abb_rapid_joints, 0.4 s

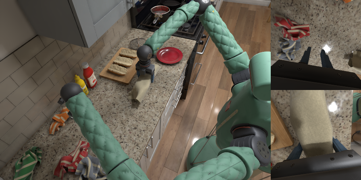R joints 134 32 -119 110 -57 76 -17, 679 -68 530, 0 0 -100, -99 14 0, 85. L joints 124 46 -106 82 111 -101 26, 842 366 633, 0 0 -100, -15 -99 0, 33. Torso joints 450. Base. Camera 411 681 1366, 27 -58 -76, -94 -33 -8
T_ROB_R: MoveAbsJ [133.6,31.8,-118.8,109.7,-56.6,76.4,-17.2], vmax, fine, tool0;
T_ROB_R: g_MoveTo 84.7;
T_ROB_L: MoveAbsJ [123.5,46.5,-106.0,81.9,110.7,-101.4,25.9], vmax, fine, tool0;
T_ROB_L: g_MoveTo 33.1;
Set_torso [449.7];
Set_base [0.0,0.0,0.0];

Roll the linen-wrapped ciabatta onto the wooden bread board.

T_ROB_R: MoveAbsJ [135.4,36.9,-120.3,113.6,-57.7,77.1,-18.2], vmax, fine, tool0;
T_ROB_R: g_MoveTo 83.4;
